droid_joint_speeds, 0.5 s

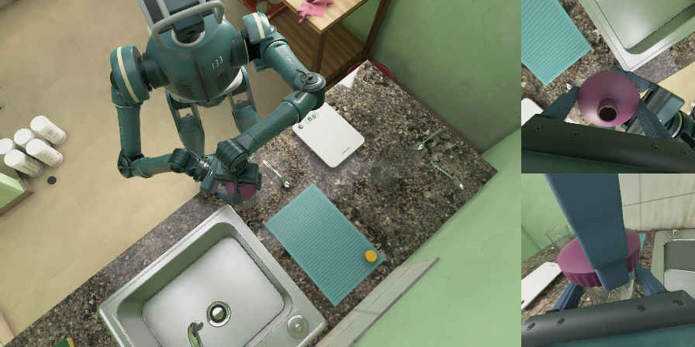R joints 40 21 -38 120 -138 57 10, 495 33 1053, 59 76 -27, 79 -61 -1, 78. L joints 110 13 -87 73 -75 102 38, 496 32 1108, 3 1 -100, -41 -91 -2, 94. Torso joints 362. Base. Camera 819 43 2074, -33 5 -94, 27 96 -4

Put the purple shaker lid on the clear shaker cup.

[0.00, 0.00, 0.00, 0.00, 0.00, 0.00, 0.00, 0.41, 0.00, -0.01, 0.00, -0.02, 0.00, 0.01, -2.01, 0.26, -0.001, 0.000, 0.000, 0.000]
